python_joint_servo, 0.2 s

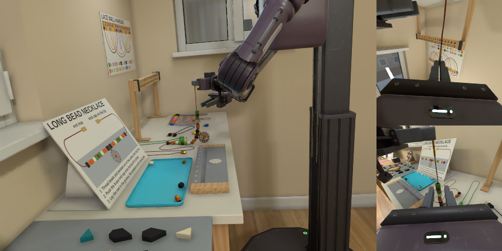R joints -43 57 -11 109 3 32 -148, 369 -217 173, 70 69 -17, 70 -71 -1, 25. L joints 39 20 -106 104 52 -20 30, 406 -169 281, 71 -71 -2, 71 71 2, 3. Torso joints 836. Base. Camera 305 1141 417, 11 -96 -24, -99 -9 -8
right.servo_j([-0.751, 1.003, -0.192, 1.900, 0.052, 0.558, -2.592])
right.gripper.move(0.025)
left.servo_j([0.683, 0.351, -1.850, 1.821, 0.912, -0.348, 0.519])
left.gripper.move(0.003)
torso.move(0.836)
base.move(0.000, 0.000, 0.000)

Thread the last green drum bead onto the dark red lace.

right.servo_j([-0.782, 0.992, -0.157, 1.948, 0.090, 0.599, -2.570])
left.gripper.move(0.000)
